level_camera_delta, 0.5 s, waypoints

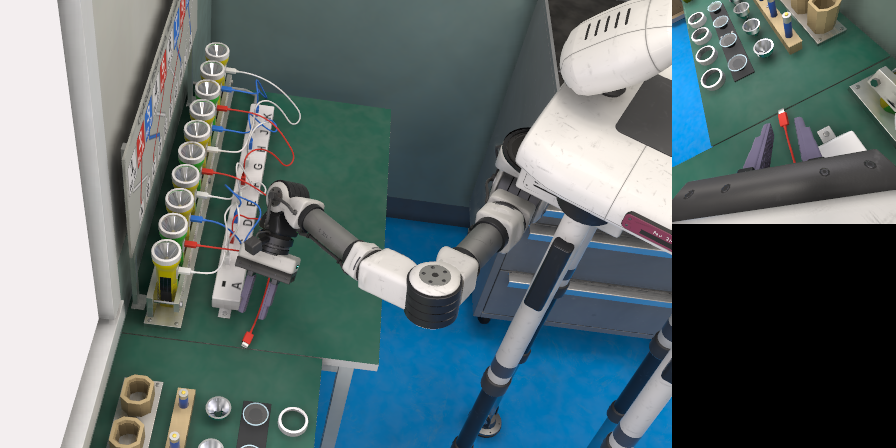R 13 1443 1033, -21 75 -63, -94 1 33, 30. Base. Camera 2285, 9 75 66, 99 -12 0

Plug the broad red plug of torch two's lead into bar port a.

R501517500499495502500 B500500500
